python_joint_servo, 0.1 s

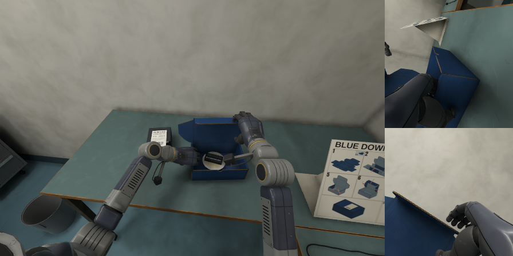R joints -19 15 12 113 4 -44 -4, 582 -108 244, 71 17 -68, 68 9 73, 58, tips 15 11 124, 21 84 125, 4 83 126, -12 84 121, -27 86 109. L joints 29 30 -45 80 61 -63 -93, 564 61 40, 54 -14 -83, 7 99 -13, 4, tips 15 -37 123, 21 -56 125, 4 -55 125, -12 -55 122, -27 -55 109. Torso joints 577. Base. Camera 116 10 646, 75 8 -66, 11 -99 0
right.servo_j([-0.330, 0.269, 0.204, 1.973, 0.076, -0.775, -0.065])
right.gripper.move(0.058)
right.move_thumb(0.015, 0.011, 0.124)
right.move_index(0.021, 0.084, 0.125)
right.move_middle(0.004, 0.083, 0.126)
right.move_ring(-0.012, 0.084, 0.121)
right.move_little(-0.027, 0.086, 0.109)
left.servo_j([0.514, 0.523, -0.791, 1.392, 1.070, -1.101, -1.629])
left.gripper.move(0.004)
left.move_thumb(0.015, -0.037, 0.123)
left.move_index(0.021, -0.056, 0.125)
left.move_middle(0.004, -0.055, 0.125)
left.move_ring(-0.012, -0.055, 0.122)
left.move_little(-0.027, -0.055, 0.109)
torso.move(0.577)
base.move(0.000, 0.000, 0.000)

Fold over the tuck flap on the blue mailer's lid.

right.servo_j([-0.296, 0.193, 0.217, 2.076, 0.129, -0.826, -0.092])
right.move_thumb(0.015, 0.010, 0.124)
right.move_index(0.021, 0.083, 0.125)
right.move_middle(0.004, 0.083, 0.125)
right.move_little(-0.028, 0.085, 0.109)
left.servo_j([0.529, 0.544, -0.784, 1.359, 1.130, -1.145, -1.707])
left.gripper.move(0.000)
left.move_thumb(0.016, -0.060, 0.114)
left.move_index(0.020, -0.040, 0.118)
left.move_middle(0.005, -0.048, 0.122)
left.move_ring(-0.012, -0.052, 0.121)
left.move_little(-0.027, -0.053, 0.109)
